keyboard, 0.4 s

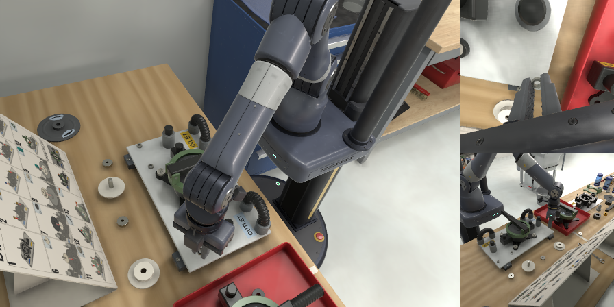R 27 695 349, 1 100 0, 86 -1 -51, 12. Base. Camera 740, 10 74 67, 99 -13 0

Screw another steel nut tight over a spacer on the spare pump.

> d7 r44 w19 q17 x3
